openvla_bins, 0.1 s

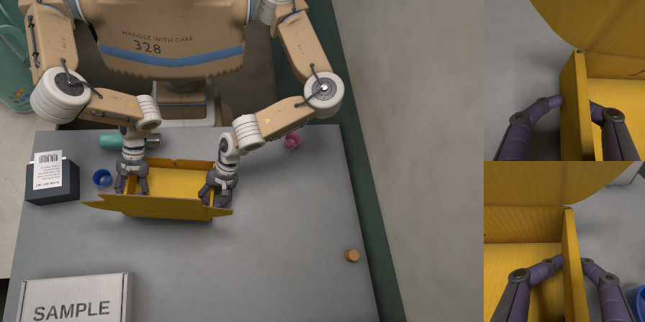R -339 120 922, -18 91 37, -98 -17 -7, 2, tips 0 -7 144, 0 12 145. L -91 138 935, -30 78 55, -94 -16 -29, 3, tips 0 11 144, 0 -9 143. Base. Camera 960, 10 -35 -93

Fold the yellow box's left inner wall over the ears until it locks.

128 128 128 128 128 128 0 128 128 128 128 128 128 128 128 128 128 128 128 0 128 128 128 128 128 128 128 128 128
